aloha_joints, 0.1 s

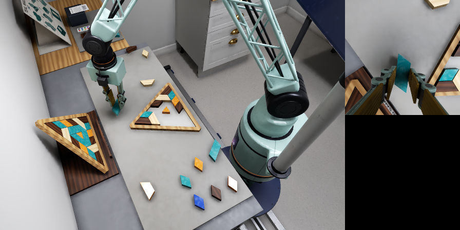R joints -10 30 114 0 35 97, 704 123 92, 2 0 -100, -100 -6 -2, 32. Torso joints 72. Base. Camera 250 681 926, 19 -55 -81, -95 -30 -1
[-0.181, 0.520, 1.982, 0.002, 0.619, 1.692, 0.18, 0.072, 0.000, 0.000, 0.000]

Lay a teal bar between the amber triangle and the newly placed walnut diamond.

[-0.171, 0.470, 2.063, -0.003, 0.606, 1.748, 0.13, 0.072, 0.000, 0.000, 0.000]
